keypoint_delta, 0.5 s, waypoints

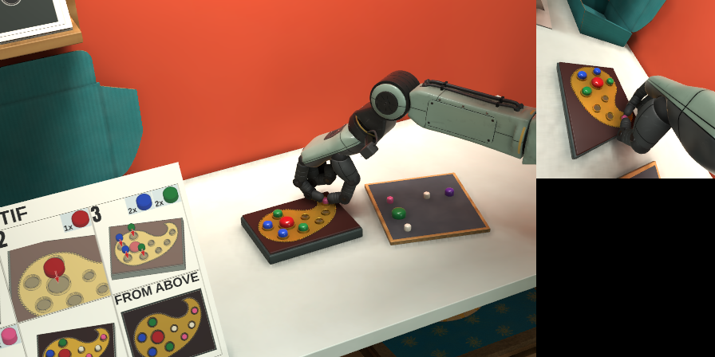R 48 874 1361, -1 100 0, -90 -2 44, 0, tips 22 42 128, 25 67 129, 8 54 76, -13 52 68. Camera 899, -3 51 86, 100 7 0

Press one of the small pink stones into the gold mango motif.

R499495500504501498504501498t502514494i502489495m500500500r500500500
